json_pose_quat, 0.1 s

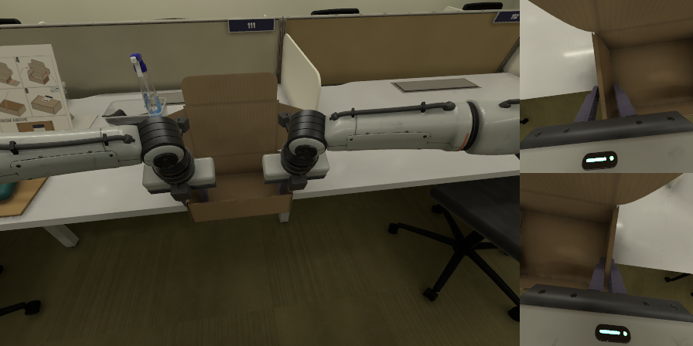R 541 -126 768, 35 0 -94, 0 -100 0, 9. L 538 100 772, 34 0 -94, 1 -100 1, 36. Base. Camera 151 -11 1230, 71 -9 -70, -13 -99 0
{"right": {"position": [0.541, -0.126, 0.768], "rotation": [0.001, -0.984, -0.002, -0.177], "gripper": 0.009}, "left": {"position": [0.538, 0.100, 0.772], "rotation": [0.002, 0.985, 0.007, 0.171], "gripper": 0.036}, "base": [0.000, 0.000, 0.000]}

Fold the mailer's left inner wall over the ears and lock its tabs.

{"right": {"position": [0.540, -0.126, 0.765], "rotation": [0.000, -0.985, -0.003, -0.174], "gripper": 0.000}, "left": {"position": [0.538, 0.108, 0.773], "gripper": 0.007}}
